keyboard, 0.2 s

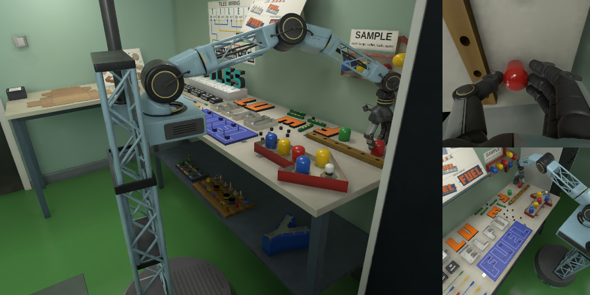R 670 576 1241, 3 100 1, 92 -3 39, 51, tips 0 -38 176, 30 34 178, 0 36 179, -30 35 178. Camera 630, -2 42 91, 100 4 0

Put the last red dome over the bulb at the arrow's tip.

> x17 thumb 0 14 -5 index 0 -7 -2 middle 0 -7 -3 ring 0 -7 -2
